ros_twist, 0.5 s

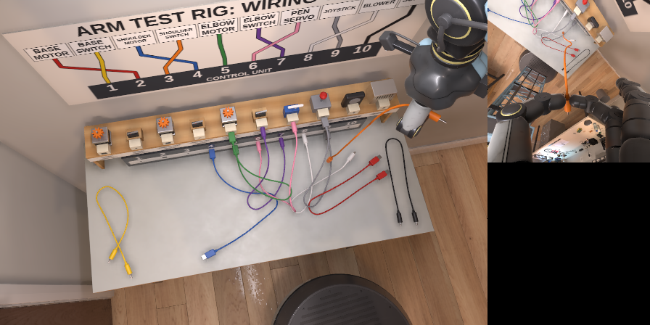R 554 -47 524, -10 -19 -98, 56 -82 10, 5, tips 0 -17 157, 30 94 177, 0 11 161, -30 94 177. Base. Camera 362 338 1157, 28 -8 -96, -27 -96 0

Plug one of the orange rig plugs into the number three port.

twist: {linear: {x: 0.000, y: 0.000, z: 0.000}, angular: {x: 0.00, y: 0.00, z: 0.00}}
gripper: {position: 0.000}
thumb: {thumb_x: 0.000, thumb_y: 0.000, thumb_z: 0.000}
index: {index_x: 0.000, index_y: 0.000, index_z: 0.000}
middle: {middle_x: 0.000, middle_y: 0.000, middle_z: 0.000}
ring: {ring_x: 0.000, ring_y: 0.000, ring_z: 0.000}
cmd_vel: {linear: {x: 0.000, y: 0.000}, angular: {z: 0.000}}
